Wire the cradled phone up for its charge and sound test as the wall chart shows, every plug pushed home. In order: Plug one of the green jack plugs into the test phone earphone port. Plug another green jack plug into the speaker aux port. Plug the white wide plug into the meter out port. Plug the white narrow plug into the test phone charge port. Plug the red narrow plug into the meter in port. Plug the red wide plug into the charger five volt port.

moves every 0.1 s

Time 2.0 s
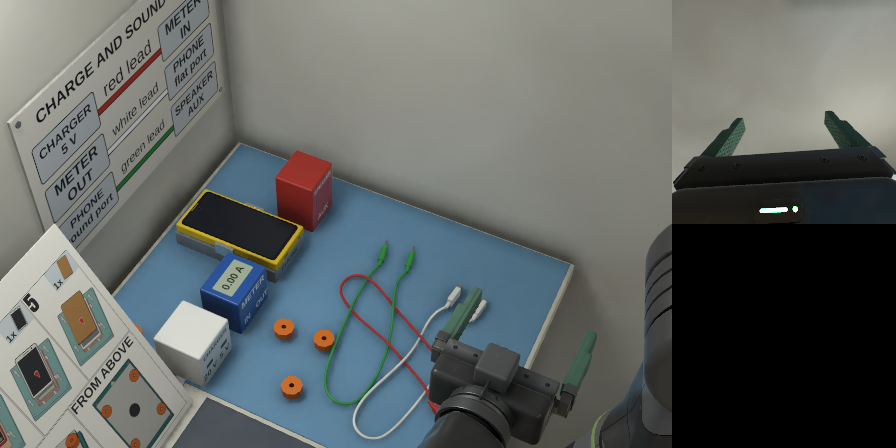C548 R548702403549507587413504549110e555616339

R500500500500500500460
R498499504499502505460
R494499510497504512460
R490499516496507518500
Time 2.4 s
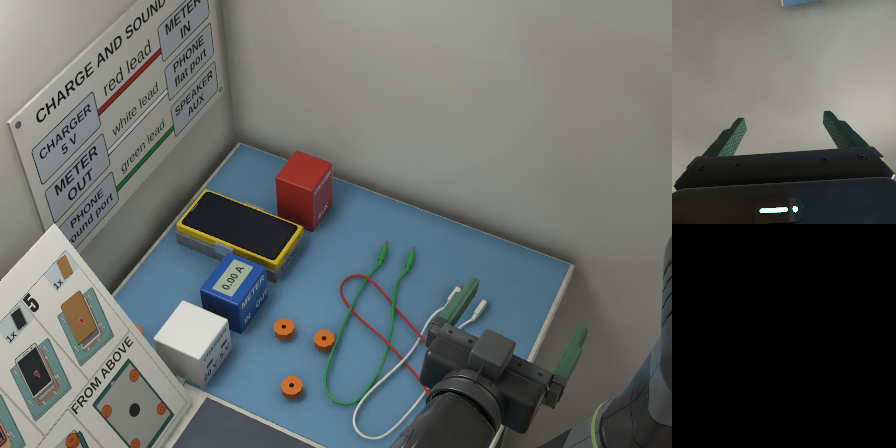C548 R546702406551516584415496552096e558615339

R488498520495509523460
R486498523494509527460
R485497525494510529460
R484496525494511529500
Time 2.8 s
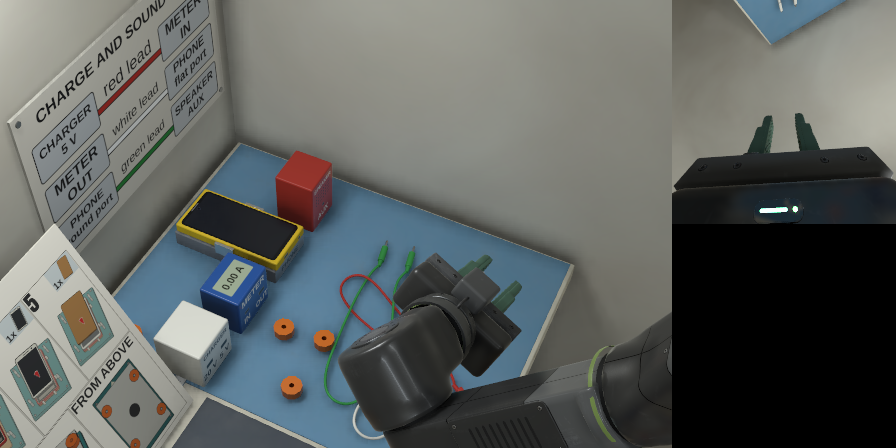C548 R540701417552544574432469566030e566613341

R483496526493510530500
R484496526493510530500
R485496526494511530500
R484496526494511529500
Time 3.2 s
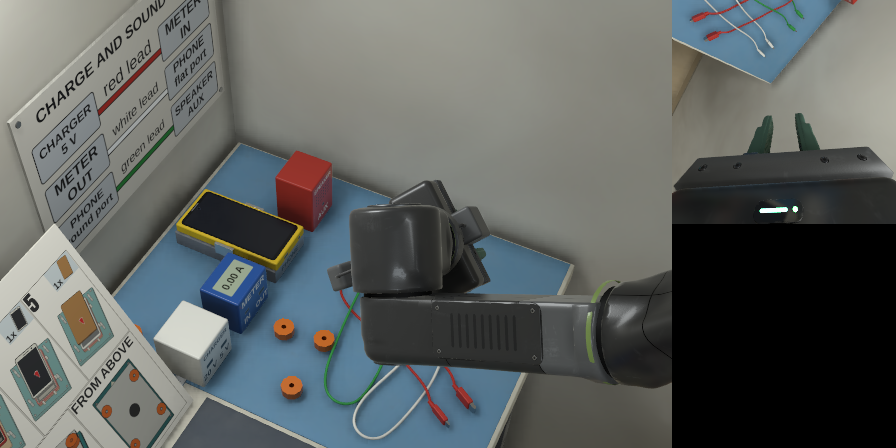C548 R533700428537571560463452579030e571612342

R485496526494510529500
R485495526494510530500
R486495526493511530500
R486495526493511530500
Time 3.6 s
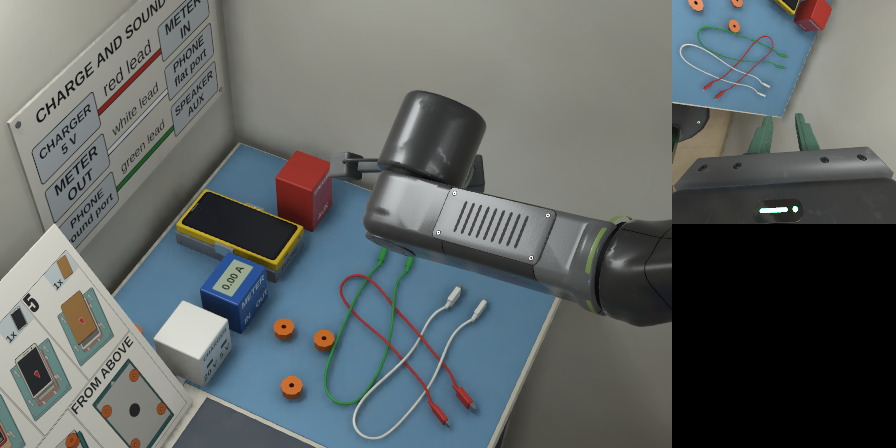C548 R526698440510587548499452587030e573612345

R486495526494511530500
R487495526494511529500
R487496526494510529500
R487496526494510530500
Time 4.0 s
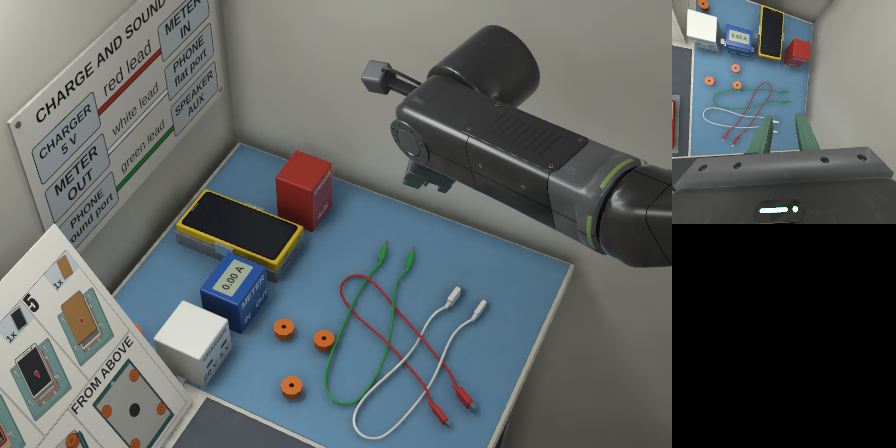C548 R520696452477588541532467589030e574613350

R488495525494511529500
R490496523494510526500
R491497519495508523500
R493497516496507519500
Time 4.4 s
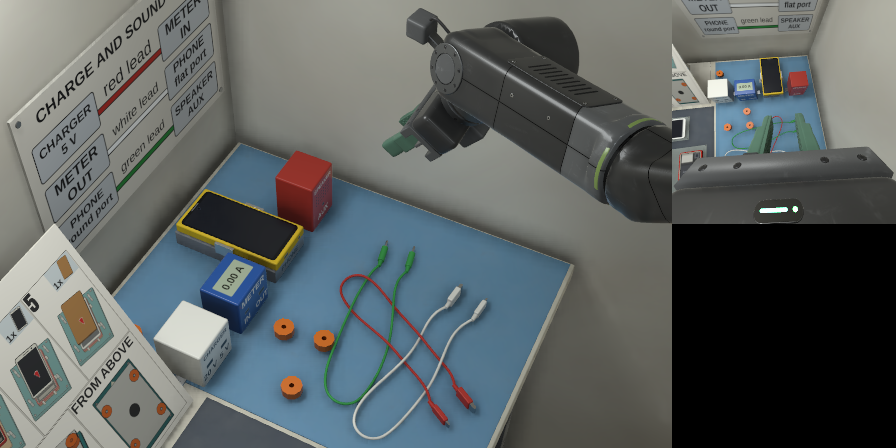C548 R516695462451578540553490584030e575614357

R494497514497506516500
R496498508498504512500
R498499503
hold
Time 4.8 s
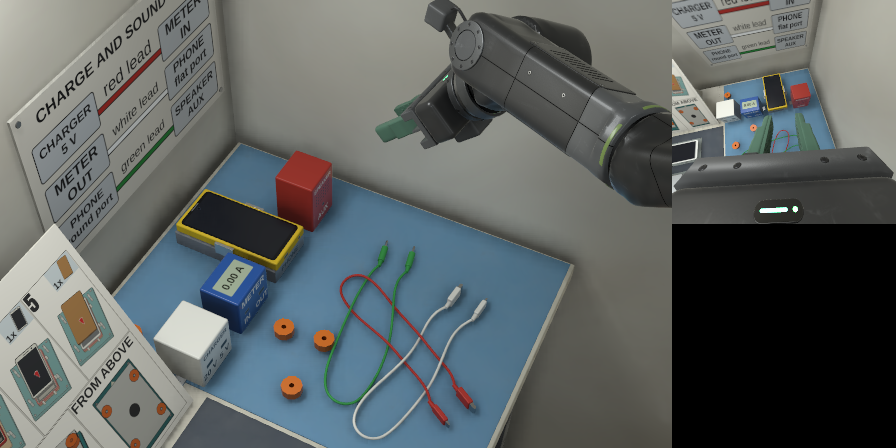C548 R514695466443572540558500582030e575615360

R500499498
hold
hold
R500499498
R500499497
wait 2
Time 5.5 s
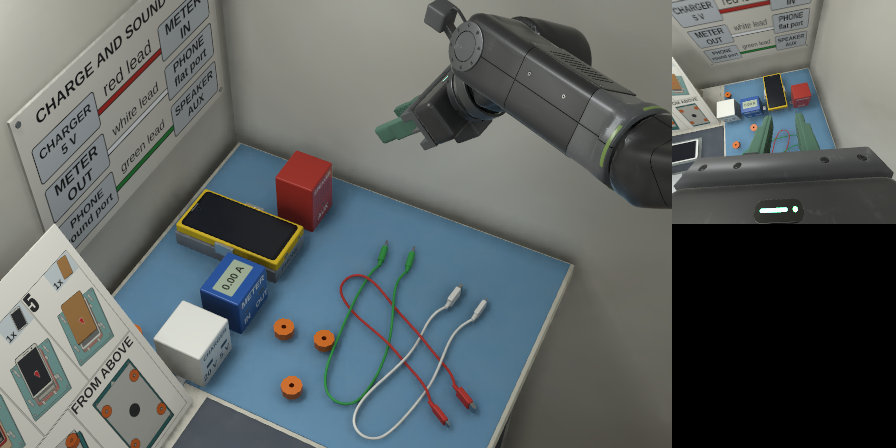C548 R514694465443572540558500582030e575615360

R500499498
R500501498
R501506498e500507500
R501512499e500514500
R500517499e500519500
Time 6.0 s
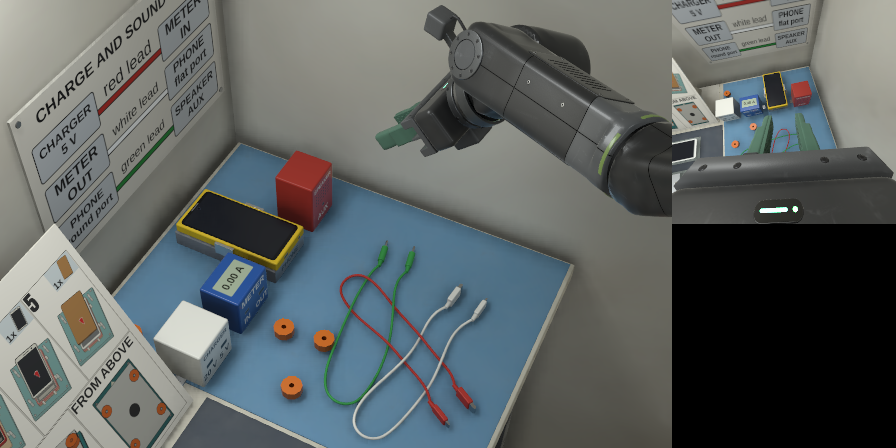C548 R514698465443572540558500582030e575618360

R500522499e499521502
R500526498e499522502
R500523498e500521501
R500520499e500521501
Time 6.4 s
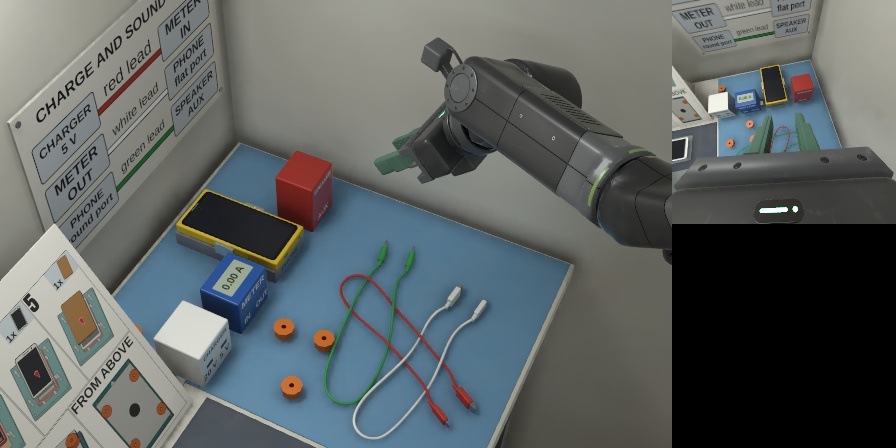C548 R514708465443572540558500582030e575627361

R500519499e500521500
R500520499e500521500
R500519498e500521500
R500519498e500521500
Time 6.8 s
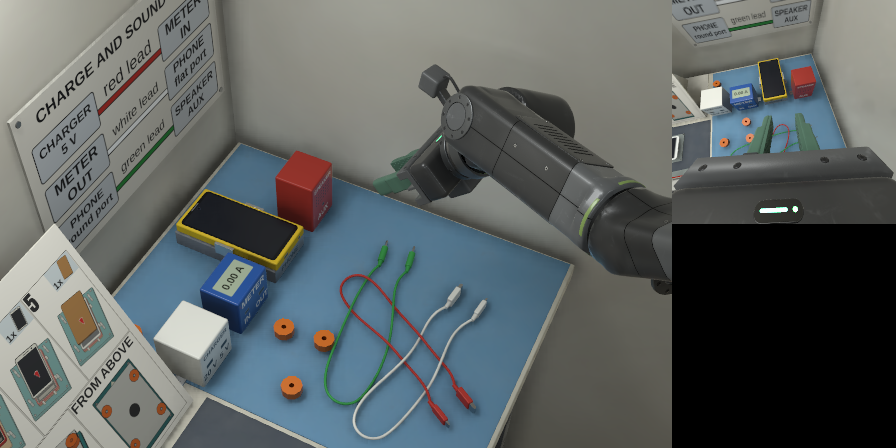C548 R514717465443572540558500582030e575636361

R501519499e500521500
R501520499e500521501
R500520499e500521501
R500520498e500521500
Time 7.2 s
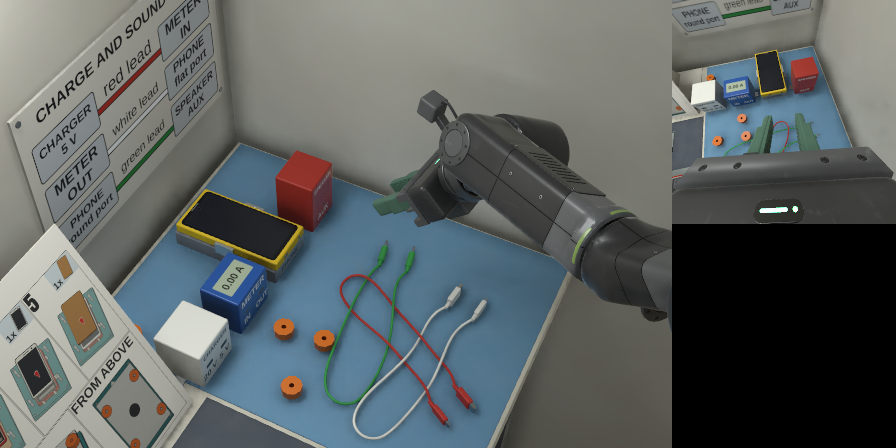C548 R514726465443572540558500582030e575645361

R500520498e500521500
R500517499e500521500
R500513499e501520499
R500506499e501512499
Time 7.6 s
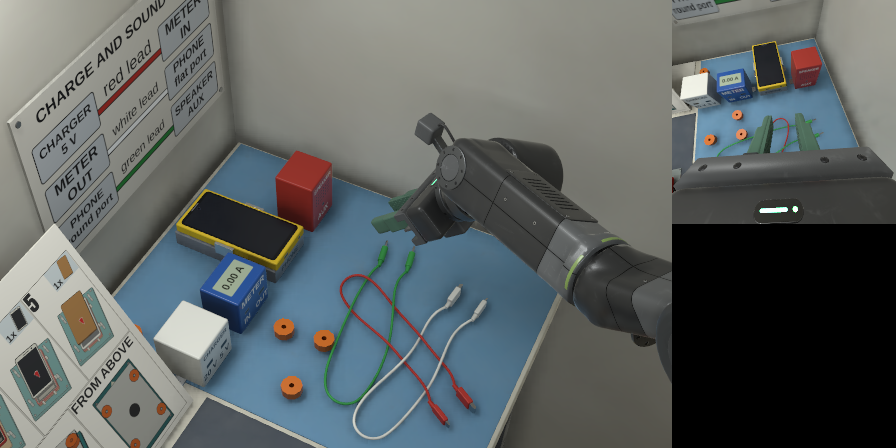C548 R514734465443572540558500582030e575654360

hold
hold
hold
hold
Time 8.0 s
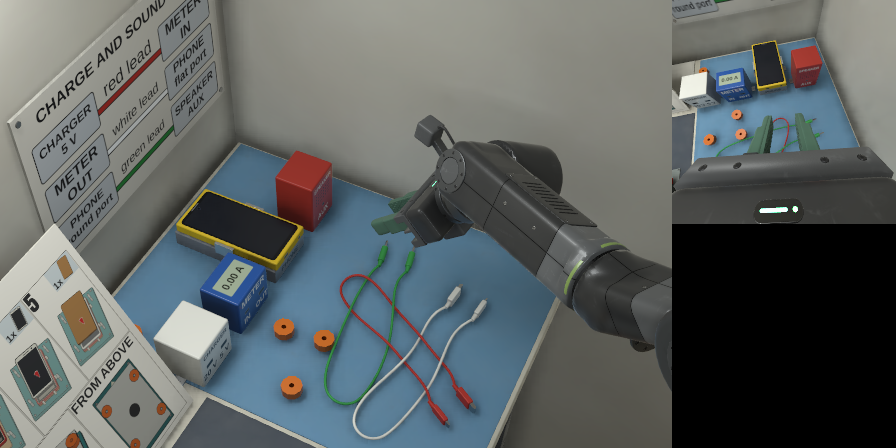C548 R514734465443572540558500582030e575655360

R501501499500501500488
R501506503500507500500
R501511508500515500500
R501515511500520500500
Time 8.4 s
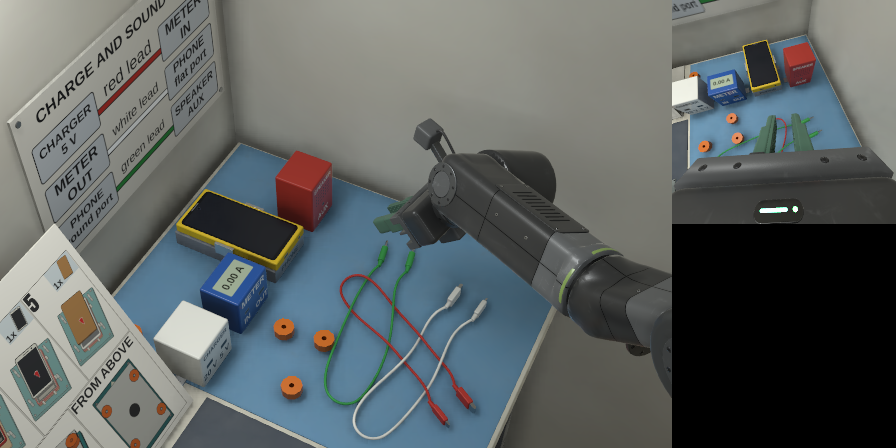C548 R515738468450572548569500572018e572655361

R501517512500523500500
R501517512501524500500
R500516512501523500500
R500516511501521500500
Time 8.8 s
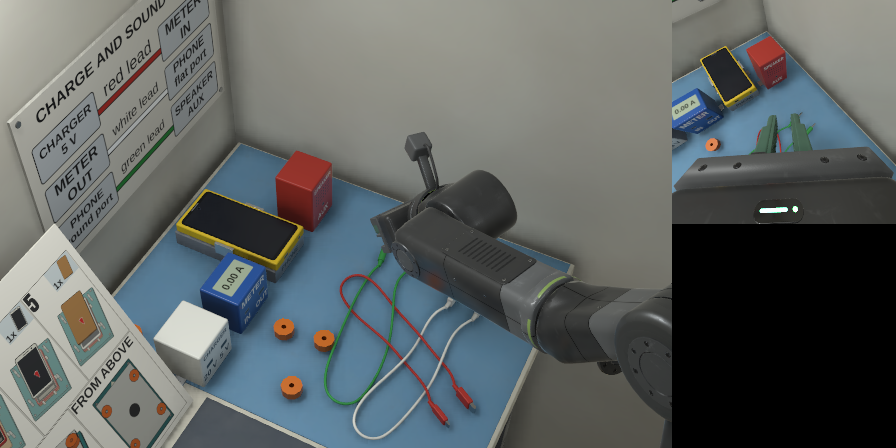C548 R515744473467572561588500548018e567657364

R501517510501521500500
R501516510501522501500
R501517511501524501500
R501521511501526500500
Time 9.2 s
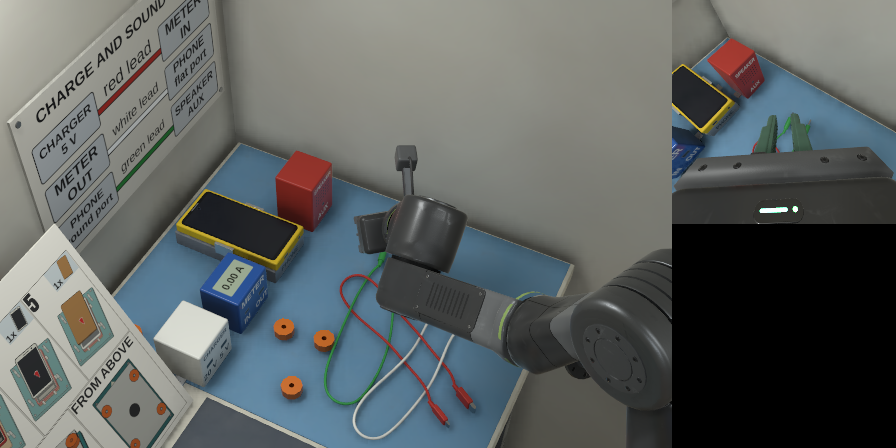C548 R515752478488572568599500517018e560662370

R501521509501526500500
R502518506501523501500
R502515503501519501500
R502514501501517500500
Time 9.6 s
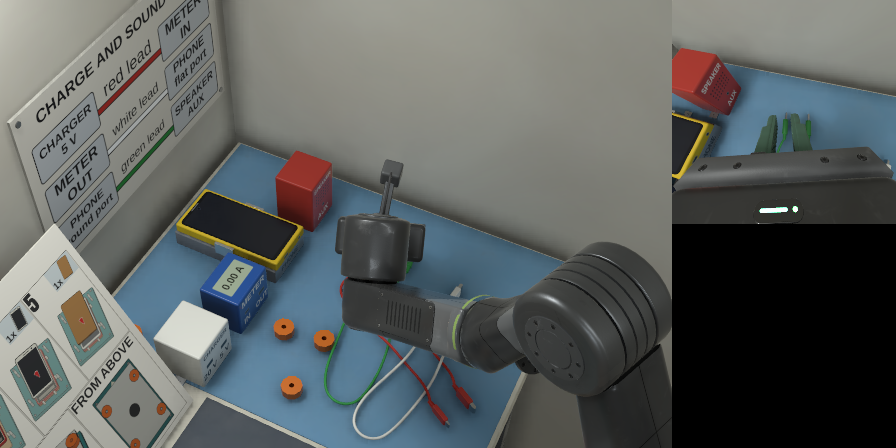C548 R516762481514571569598500480018e549670379

R501510500501512500500
R501504499500505500500
R501499499500501500500
hold
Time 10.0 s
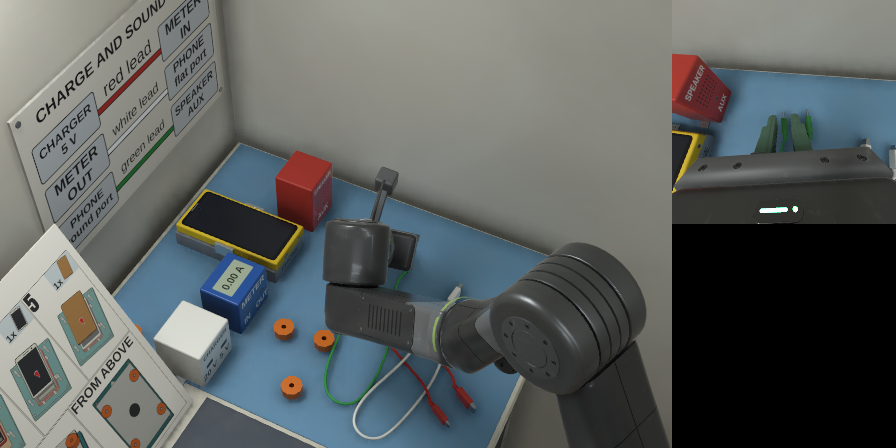C548 R516764481520571568596500472018e548671380

hold
hold
hold
R501499499
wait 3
R501509500
R501518500
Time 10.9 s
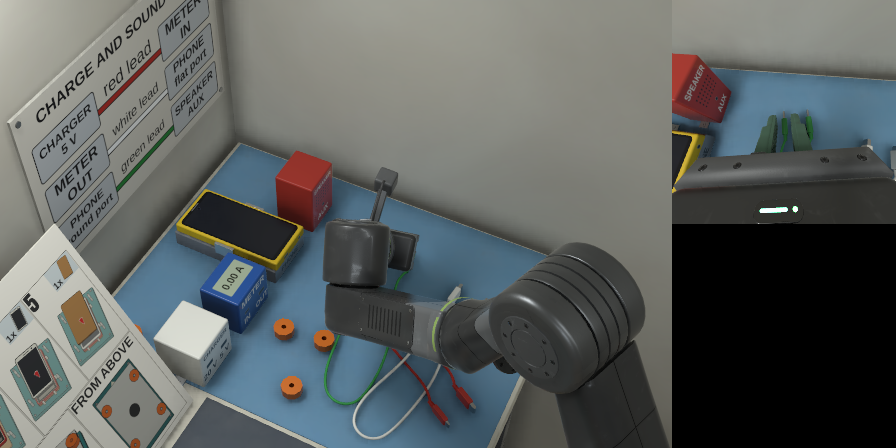C548 R516765482520571568596500472018e547672381

R501517499
R501509499
R501503499
hold
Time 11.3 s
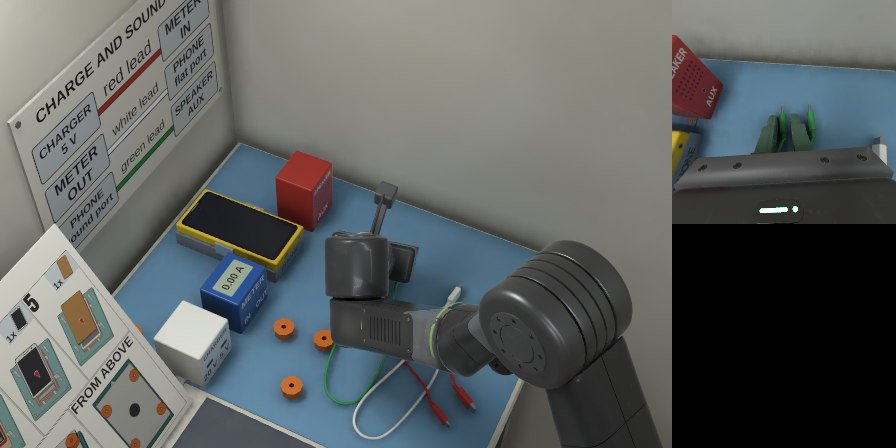C548 R516771482520571568596500472018e546674383

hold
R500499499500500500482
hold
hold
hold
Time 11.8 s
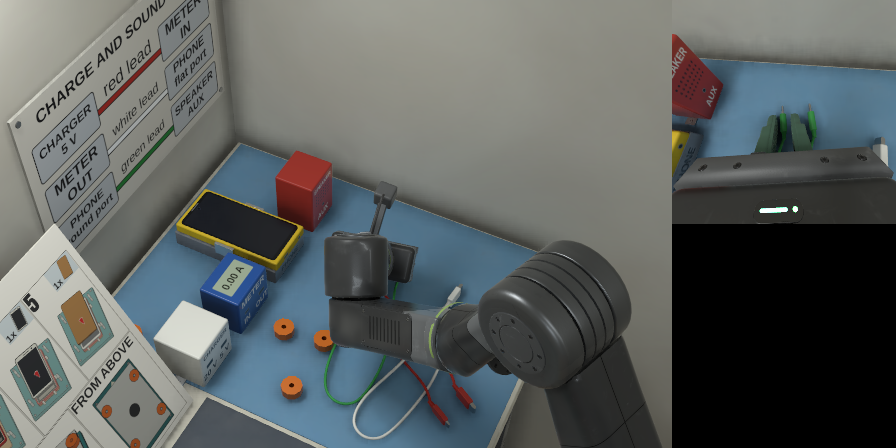C548 R516771482520571567596500472018e546674383

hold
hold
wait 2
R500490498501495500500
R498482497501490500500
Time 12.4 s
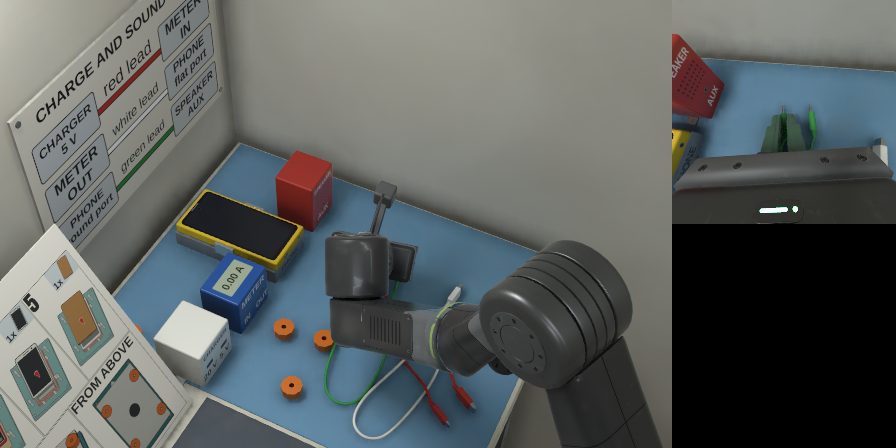C548 R516770482518571568597500475008e547673382

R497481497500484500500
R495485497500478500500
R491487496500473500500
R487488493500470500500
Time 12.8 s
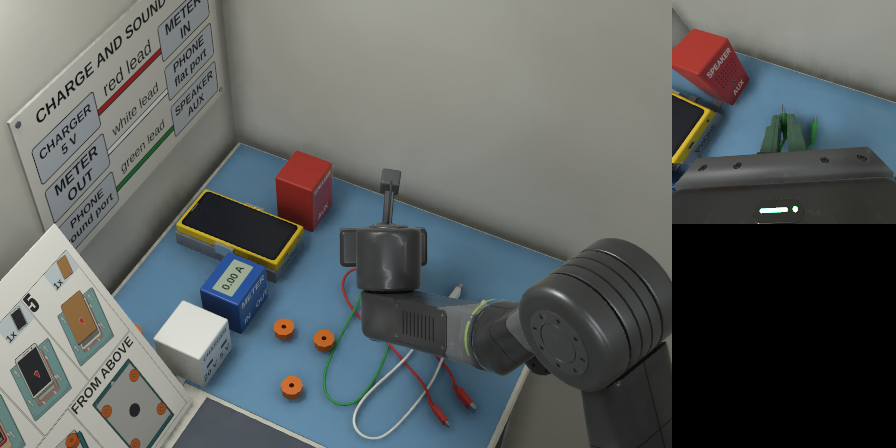C548 R513763481496571571600499506008e554667378

R488492493500474500500
R490495494499479501500
R490497495499482500500
R490497495500483500500
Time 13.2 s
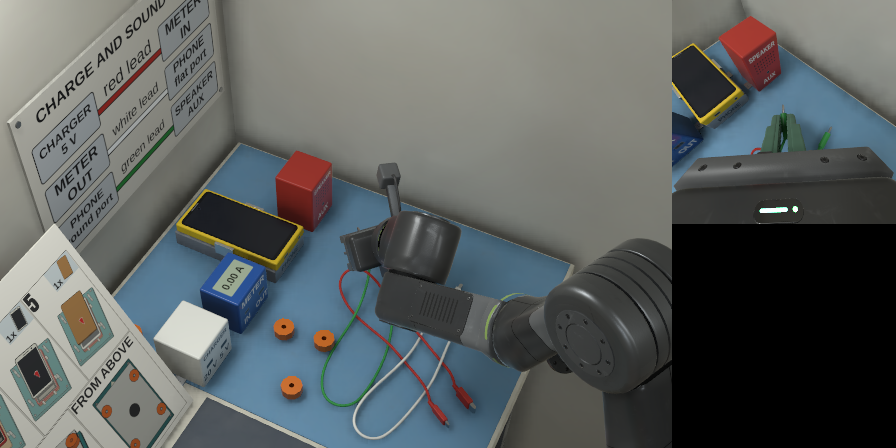C548 R508761479472571564592500539008e558665375

R491499495500484499500
R491500495500484499500
R491500494500484500500
R490501495500482500500
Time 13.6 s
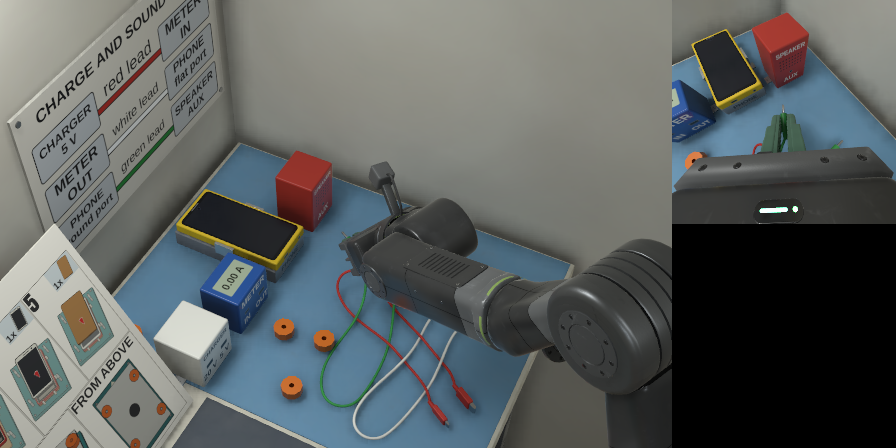C548 R504761477458571556580500560008e558664375

R488503497500478499500
R486504499499477500500
R488503500499479500500
R489503501500482500500
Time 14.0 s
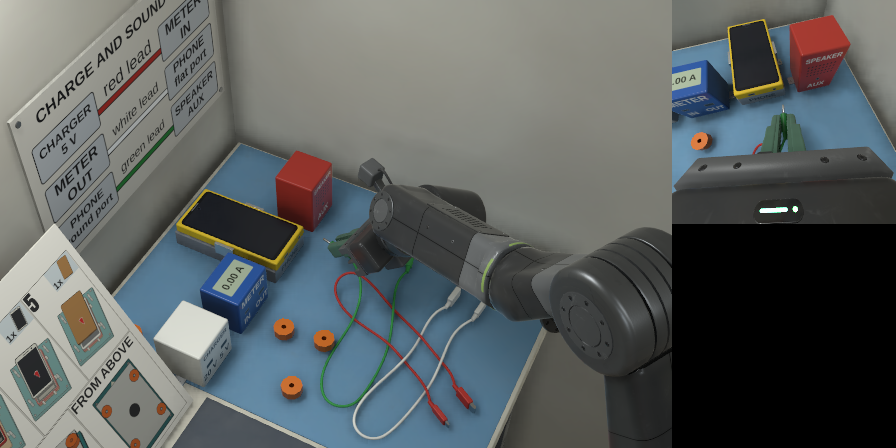C548 R498763477443572540558500582008e560667381

R486502503500488501500
R487501505500493500500
R492500503
hold
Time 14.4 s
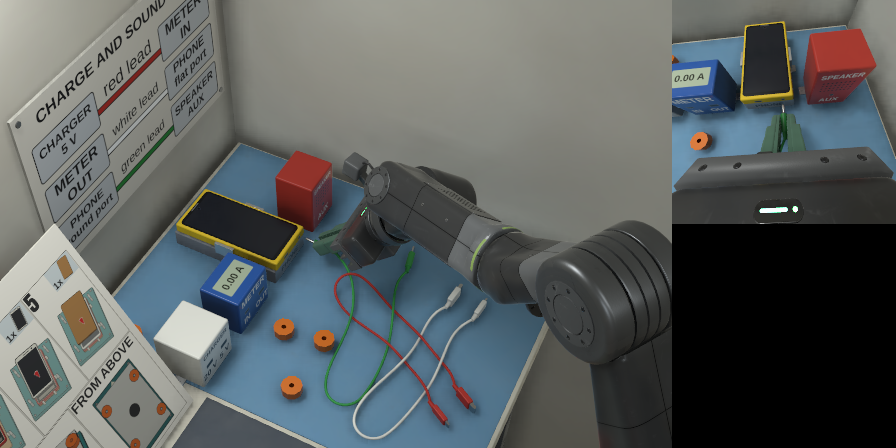C548 R493764479439572533547500588008e558671386

hold
hold
hold
R499499500497499495500
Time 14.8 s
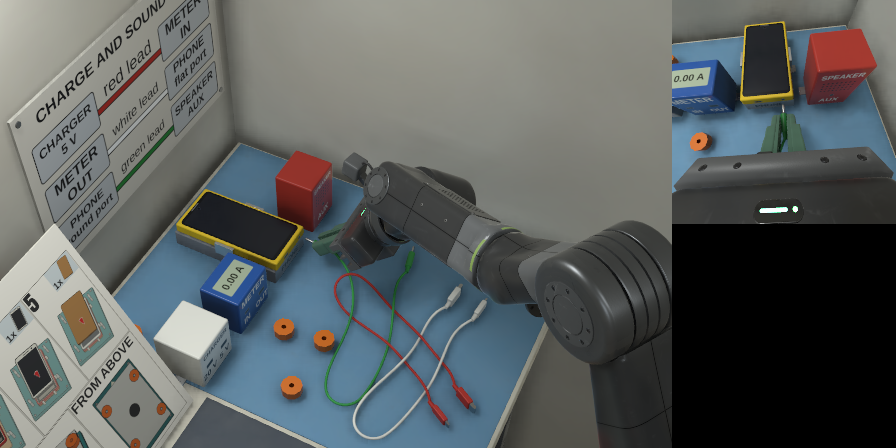C548 R493764479439572533547500588008e558671386

R498499501494499490500
R496499502496499492500
R495499502
R493499502500500500500
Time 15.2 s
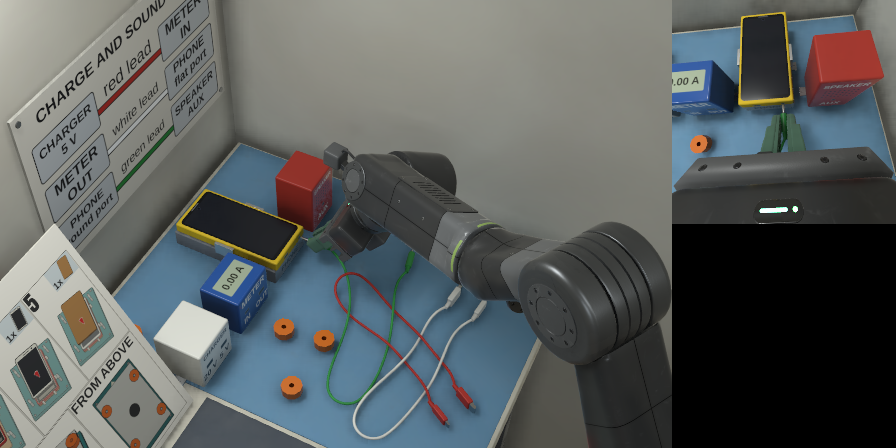C548 R491764481446579528546500589008e555673387

R492499503
R490499504
R489499505
R491499503
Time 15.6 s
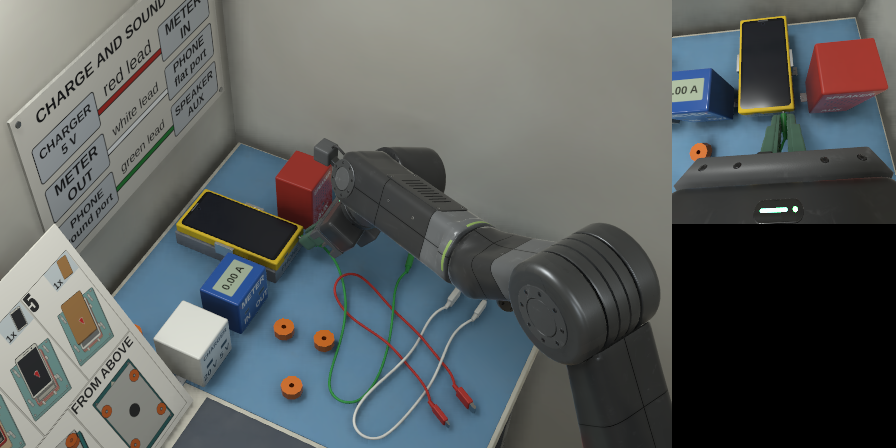C548 R488764482446580527546500589008e553675389

R493499503
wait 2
R495498501
R494498502
hold
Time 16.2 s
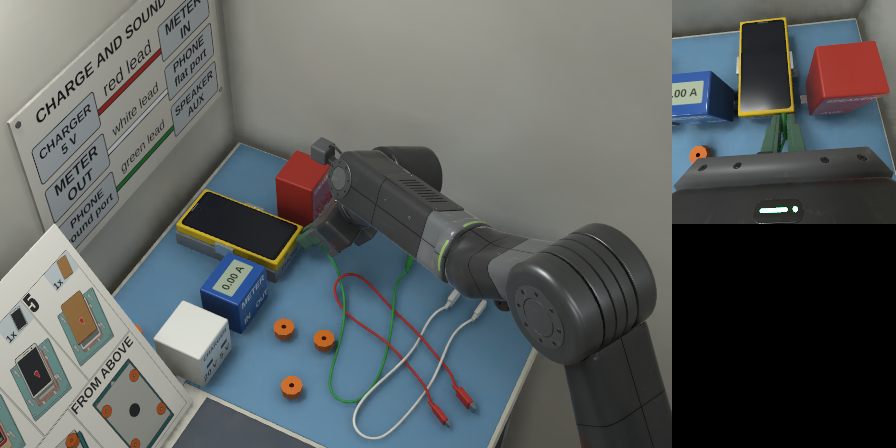C548 R488764482447580527546501589008e552675389

hold
R498498500
R502498498
R503498497
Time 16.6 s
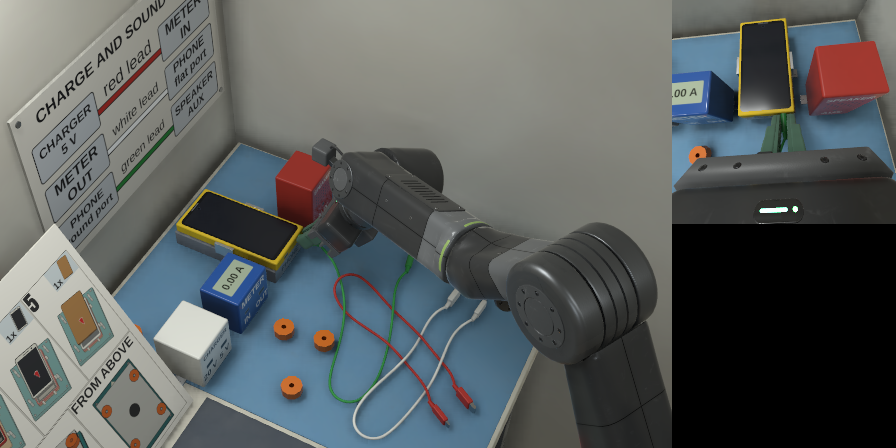C548 R488764482446579528546500589008e553675389

hold
hold
R502498497500500500510
hold
hold
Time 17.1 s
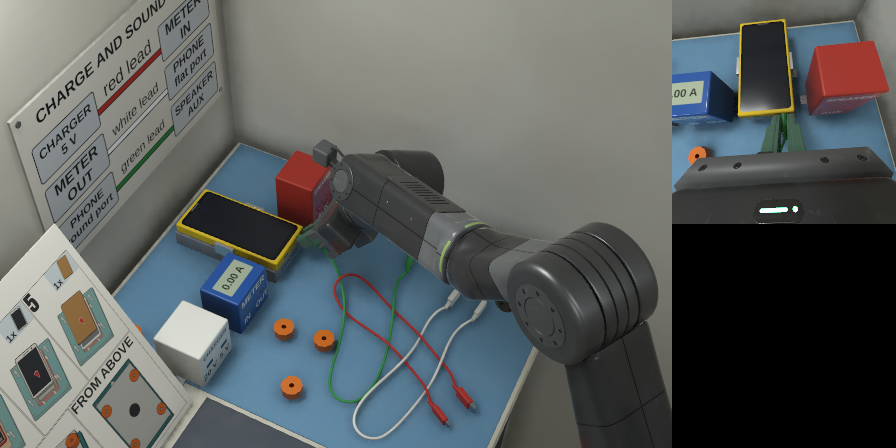C548 R488764482446579529546500589017e553674388

hold
hold
hold
hold
hold
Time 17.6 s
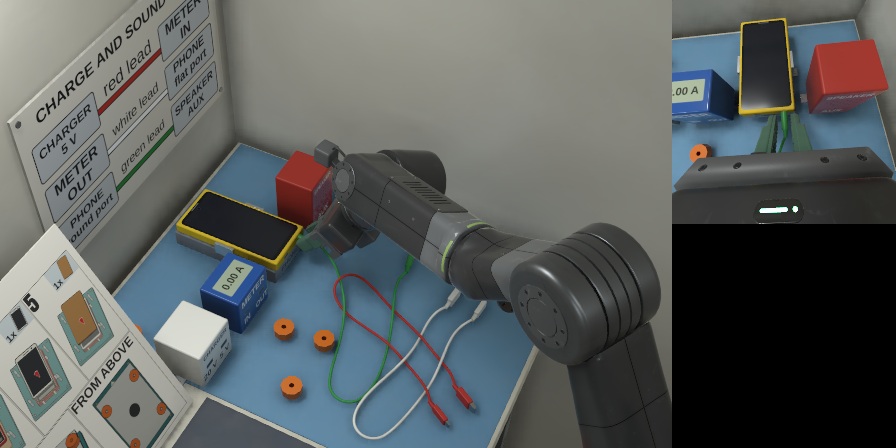C548 R488764482446579528546500589018e553674388

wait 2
R503495498
R508487495
R514481493
R517480491
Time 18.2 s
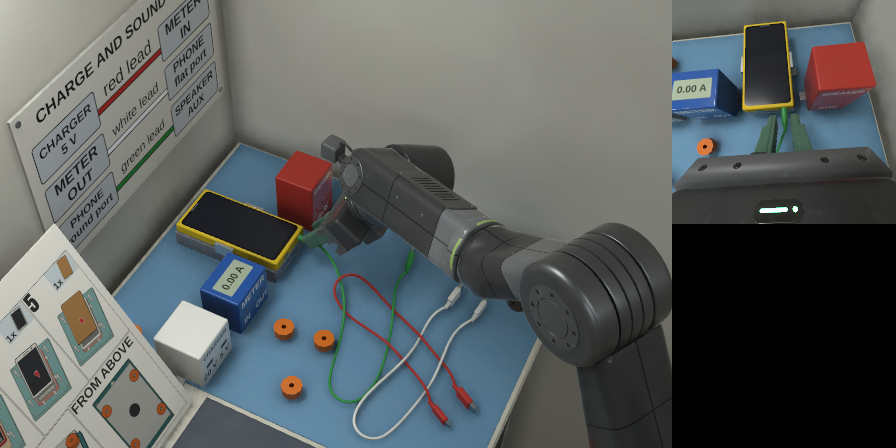C548 R492759480445579528546500589018e556671386

R514485492
R507492495
hold
hold
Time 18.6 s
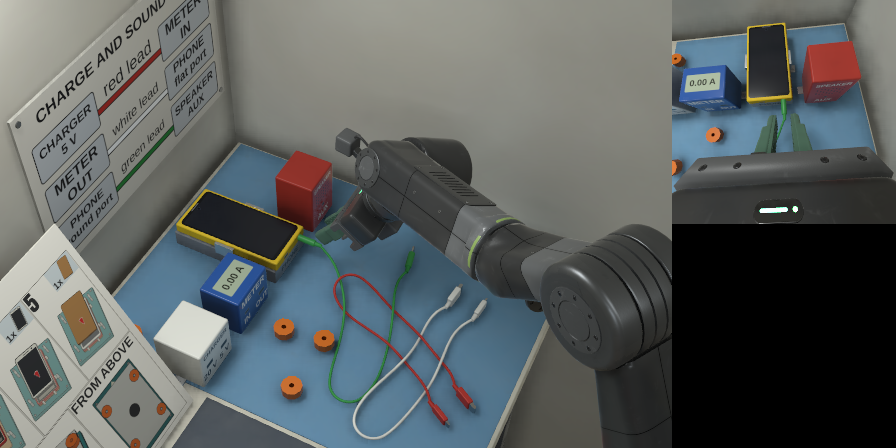C548 R495756478446579528546500589018e558669383

hold
R507499499500508501500
R515499500501516501500
R520499499501523501500
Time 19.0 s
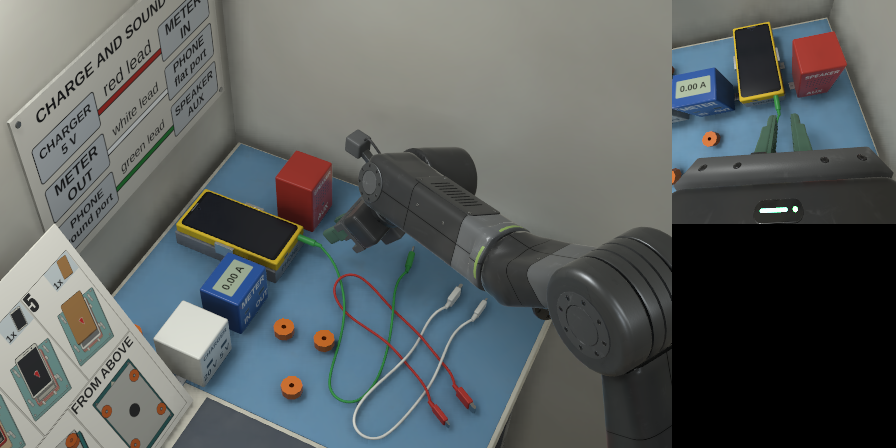C548 R499756479450578537560500580018e559667381

R523500500501526501500
R524500500502527501500
R524500500502527501500
R523500499502527501500
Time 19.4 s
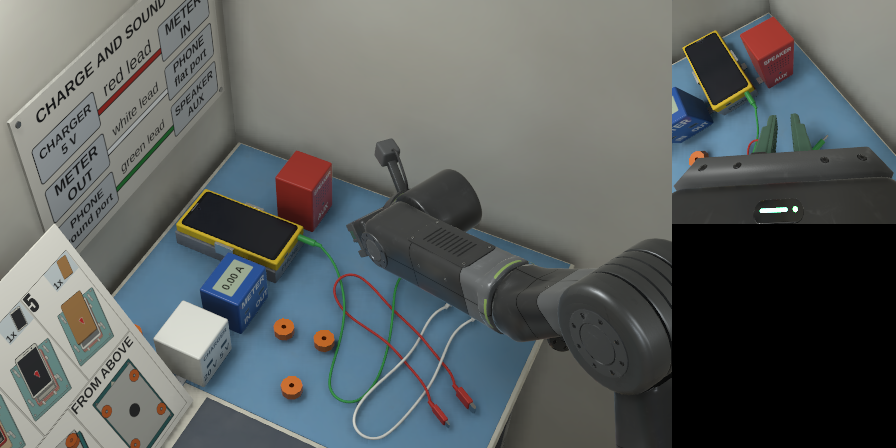C548 R509756479468577555586500550018e560664374

R522500500503526501500
R521501499503525501500
R522503499503527501500
R523505499503529501500
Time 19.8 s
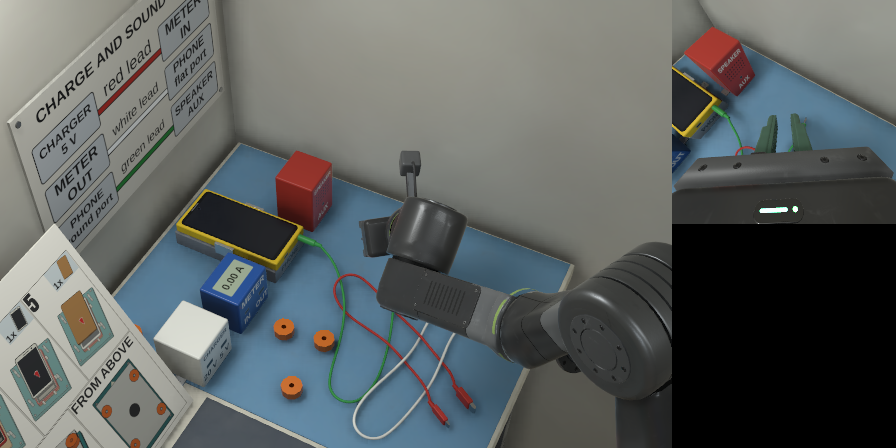C548 R519757479492574566599500513018e560663373

R519508500503527500500
R515511500502523500500
R511511499502520500500
R508510498502517500500
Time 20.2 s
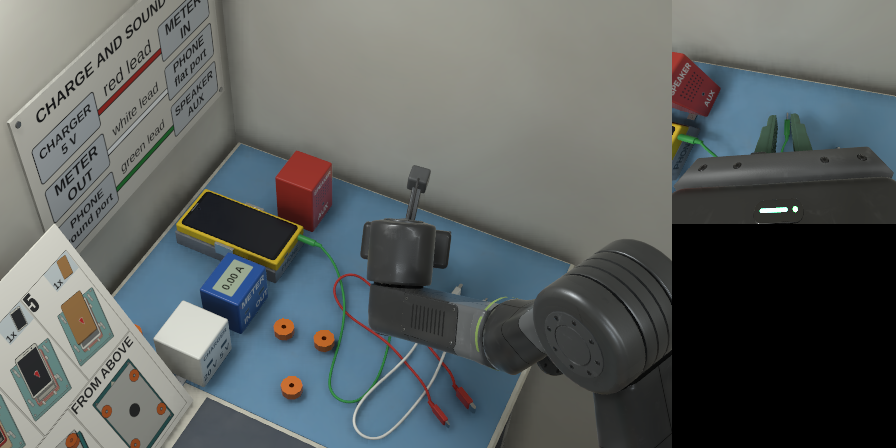C548 R525762479514572568598500480018e556666376

R504506498501510500500
hold
hold
R501510499501501500500
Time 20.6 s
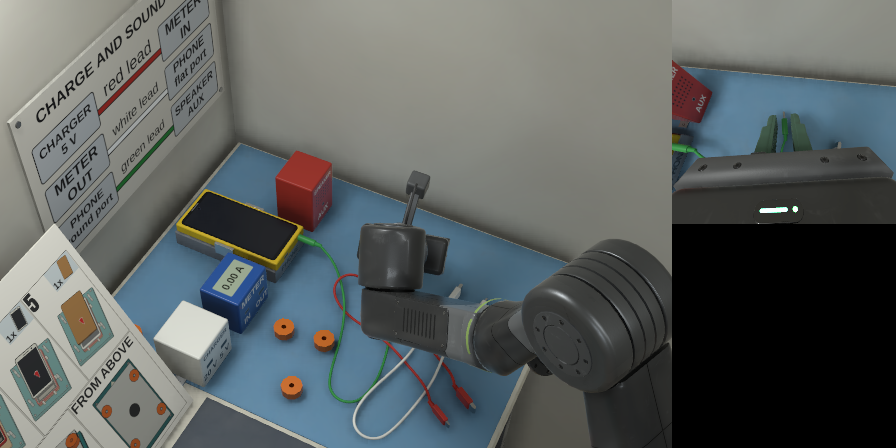C548 R525764479518572567597500474018e554667377

R501519500
R501518500
R501510499
hold
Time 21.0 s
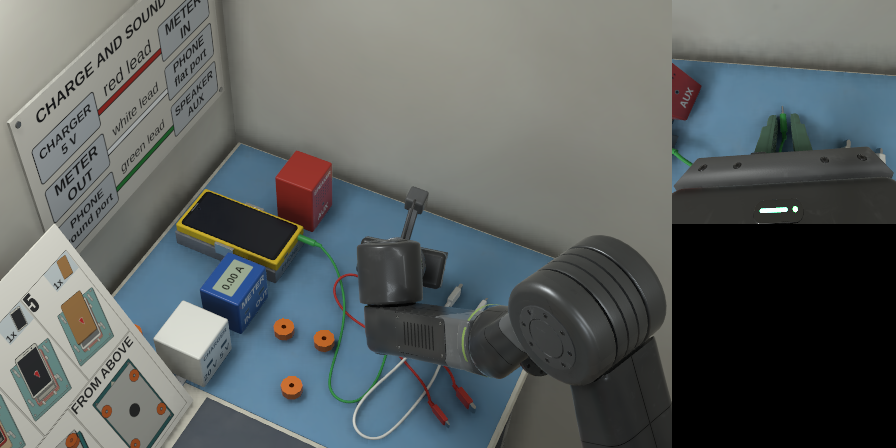C548 R525771479519571567596500473018e552670381

R500501499
R500499499
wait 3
R501499499500500500482
hold
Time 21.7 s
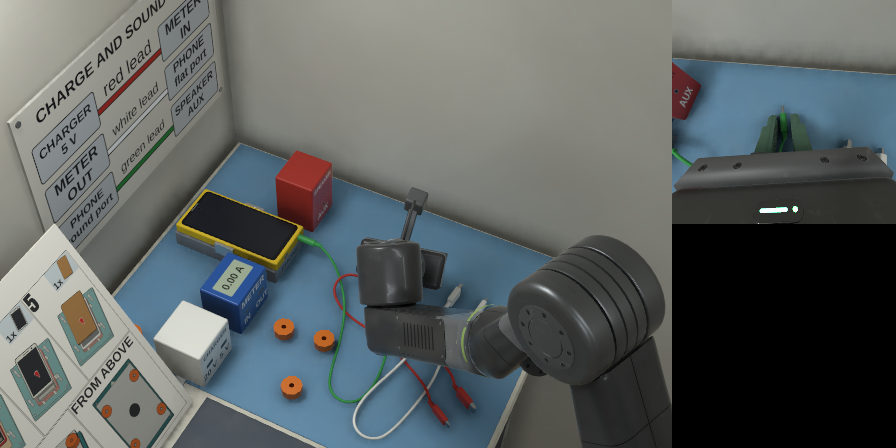C548 R525771479519571567596500473018e551670381

hold
hold
hold
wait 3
R499489500500495500500
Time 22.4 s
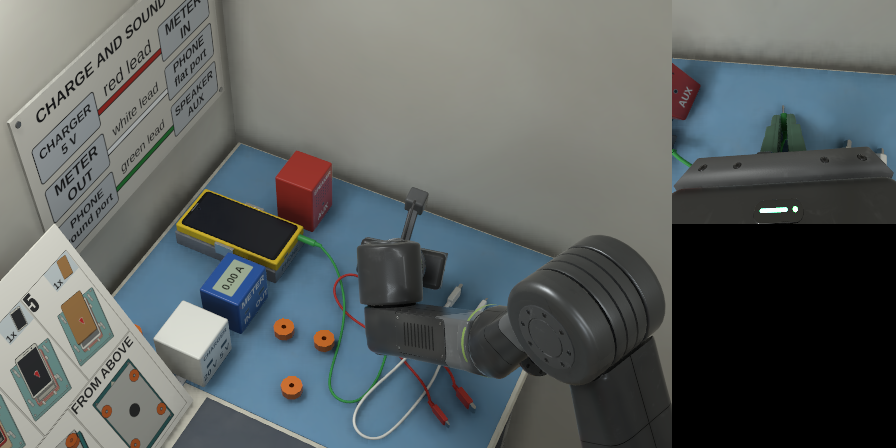C548 R525771479518572567597500474008e551670381

R497480501500489500500
R496479502500483501500
R493484504500479501500
R490488508500475500500
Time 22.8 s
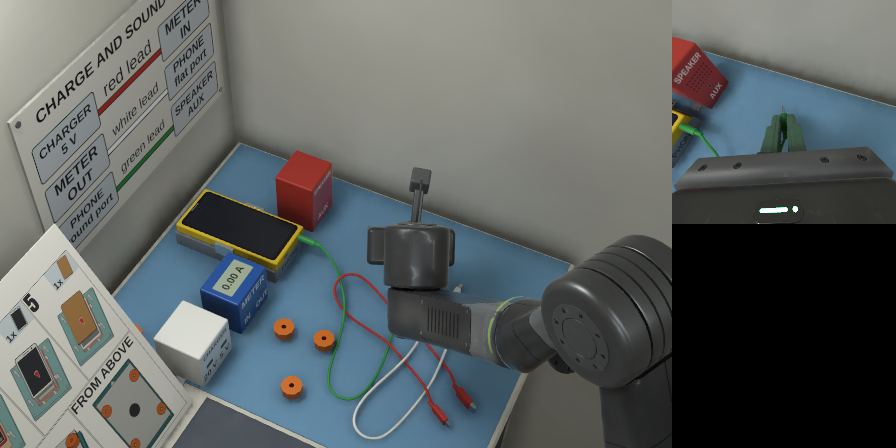C548 R523763481499572570600500501008e557666378

R486490510500472500500
R487493510500475500500
R489495508500480500500
R491497507500483500500
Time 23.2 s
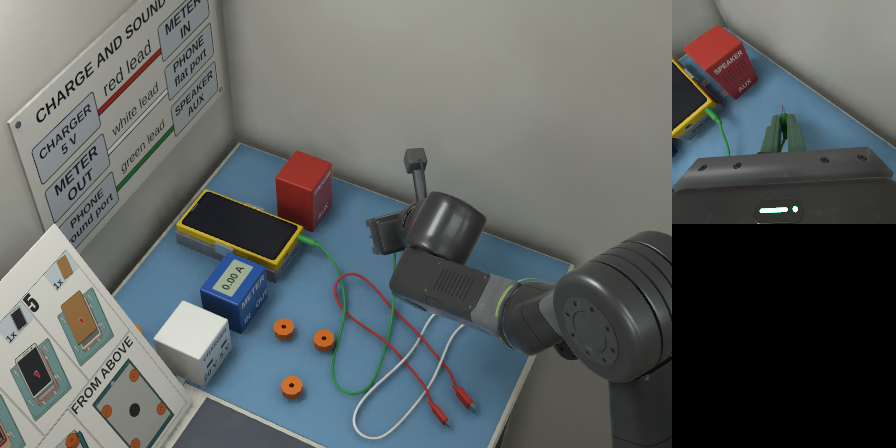C548 R517761486473572564593501538008e560666379

R491498507500483499500
R490499506500482499500
R489500506500481500500
R488499506499481500500
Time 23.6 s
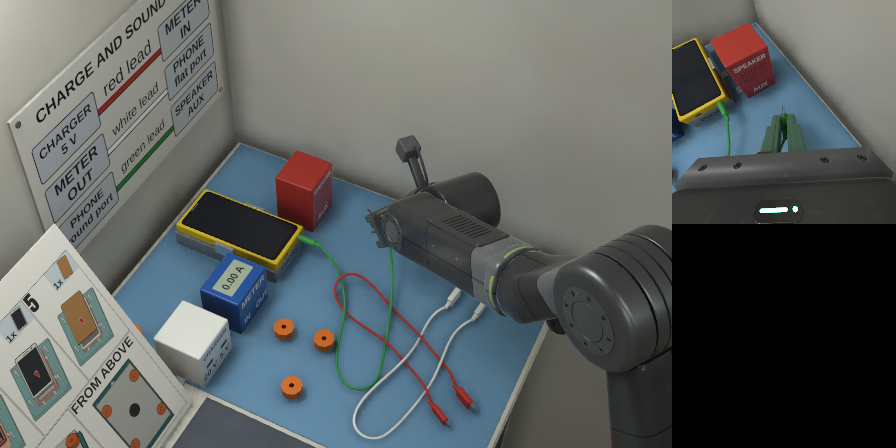C548 R513761489459572556581500558008e561667382

R487500507499479500500
R486502506500476500500
R487504506500477500500
R489504505500480500500
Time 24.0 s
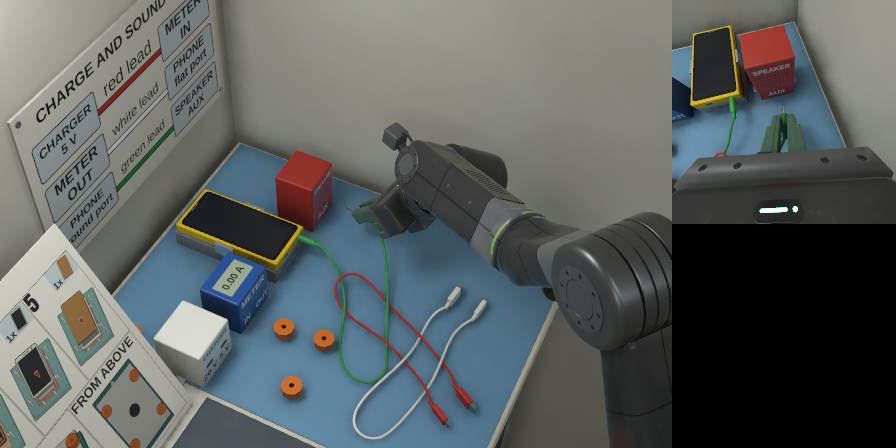C548 R507762493444572540558500581008e562672390

R488504505500484500500
R485503506500490500500
R487501505500495500500
hold
